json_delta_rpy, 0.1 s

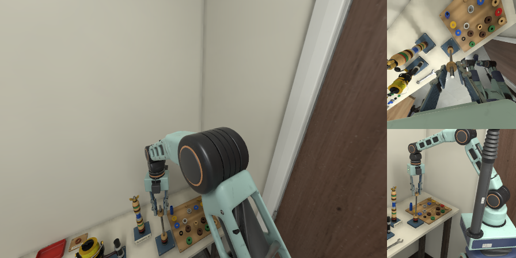R 371 393 242, -12 -4 -99, 32 -95 0, 30. Base. Camera 10 156 800, 90 21 -38, 22 -97 0

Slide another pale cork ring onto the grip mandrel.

{"arm": {"position": {"x": 1.1, "y": 0.2, "z": -19.3}, "rotation": {"roll": -1.5, "pitch": 3.8, "yaw": -0.1}, "grip": 0.19}}
